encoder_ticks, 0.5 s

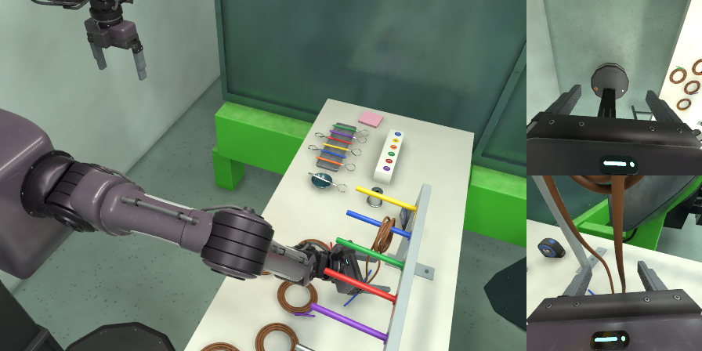R joints 16 100 -74 94 12 -48 132, 365 -746 111, 46 -79 -40, -87 -50 0, 77. L joints 164 -4 -138 89 -29 75 -166, 443 -25 463, 0 0 -100, 0 -100 0, 110. Torso joints 806. Camera -251 -710 993, 65 29 -70, 40 -92 0
2225,3187,1209,3118,2186,1504,3545,77,3919,2000,482,3063,1720,2896,160,110,806

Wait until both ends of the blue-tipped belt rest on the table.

2212,3265,1198,3265,2153,1457,3592,77,3919,2001,482,3065,1720,2895,160,110,806
